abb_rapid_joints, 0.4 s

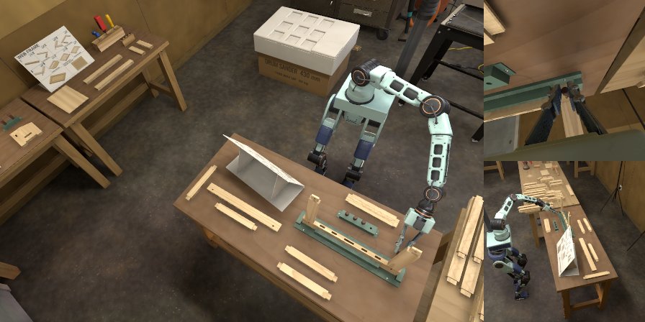R joints -67 78 -42 63 -2 21 68, 662 447 62, 71 -3 -70, 4 100 0, 17. Torso joints 363. Base. Camera 1247 165 1353, -42 -37 -83, -53 84 -11
MoveAbsJ [-67.0,78.1,-41.5,63.3,-1.5,20.7,68.1], vmax, fine, tool0;
g_MoveTo 16.6;
Set_torso [363.0];
Set_base [0.0,0.0,0.0];

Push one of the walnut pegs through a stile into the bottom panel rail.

MoveAbsJ [-65.7,78.8,-41.3,61.3,-1.4,21.7,67.9], vmax, fine, tool0;
g_MoveTo 0.3;
Set_base [0.1,0.0,0.0];
